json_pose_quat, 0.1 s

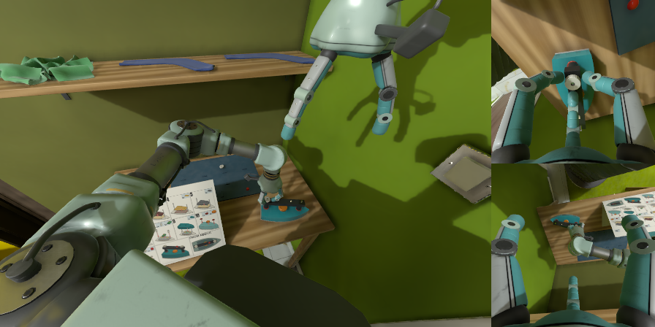R 383 24 586, 0 0 -100, 0 100 0, 142, tips 0 -82 147, 71 41 147, -71 41 147. L 504 120 119, 0 0 -100, 72 69 0, 32, tips 0 24 147, 21 -12 147, -21 -12 147. Base. Camera 101 36 719, 65 30 -70, 42 -91 0
{"right": {"position": [0.383, 0.024, 0.586], "rotation": [0.001, -0.001, -1.000, 0.000], "gripper": 0.142, "thumb": [0.000, -0.082, 0.147], "index": [0.071, 0.041, 0.147], "middle": [-0.071, 0.041, 0.147]}, "left": {"position": [0.504, 0.120, 0.119], "rotation": [0.000, -0.393, -0.919, 0.002], "gripper": 0.032, "thumb": [0.000, 0.024, 0.147], "index": [0.021, -0.012, 0.147], "middle": [-0.021, -0.012, 0.147]}, "base": [0.000, 0.000, 0.000]}

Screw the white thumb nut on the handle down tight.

{"right": {"position": [0.383, 0.024, 0.587]}, "left": {"rotation": [0.000, -0.094, -0.996, 0.002], "index": [0.020, -0.012, 0.147]}}
